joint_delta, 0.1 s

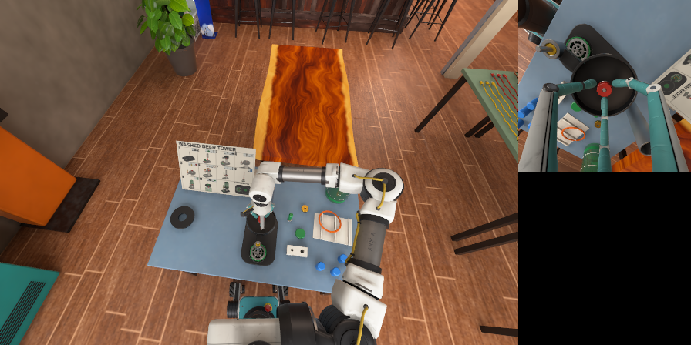R joints 108 29 -109 108 -81 75 -106, 440 -18 186, 0 0 -100, 100 4 0, 36, tips 0 -25 199, 21 12 200, -21 12 199. Torso joints 303. Base. Camera 111 -7 1113, 53 -1 -85, -2 -100 0

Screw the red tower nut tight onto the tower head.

R498500503499500503466501t500501500i500500500m500499500 B500500500
